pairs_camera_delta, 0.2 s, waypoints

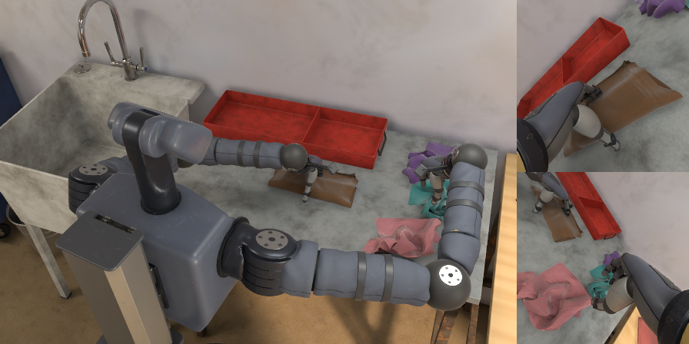R 438 49 1374, 6 73 68, -19 -66 73, 32, tips 15 15 124, 15 79 125, 6 44 74, -10 40 66, -21 39 60. L 161 40 1594, 6 73 68, -41 64 -65, 96, tips 15 12 123, 21 -105 124, 4 -106 125, -13 -107 121, -28 -104 102. Base. Camera 1141, -6 -73 -68

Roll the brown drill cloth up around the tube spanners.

R: position x=+0 y=+0 z=+1 rotation rx=-0.1 ry=-0.6 rz=-0.6 grip=+1 thumb thumb_x=+0 thumb_y=+1 thumb_z=+0 index index_x=+0 index_y=-1 index_z=+0 middle middle_x=+1 middle_y=+0 middle_z=-1 ring ring_x=+0 ring_y=+0 ring_z=-1 little little_x=+0 little_y=+0 little_z=+0 | L: position x=+0 y=+0 z=+0 rotation rx=-0.4 ry=-0.3 rz=+0.4 grip=-2 thumb thumb_x=+0 thumb_y=-4 thumb_z=+1 index index_x=+0 index_y=+5 index_z=+1 middle middle_x=+0 middle_y=+2 middle_z=+0 ring ring_x=+0 ring_y=+6 ring_z=+0 little little_x=+0 little_y=+3 little_z=+2 | base forward=+0 left=+0 turn_left=+0.0
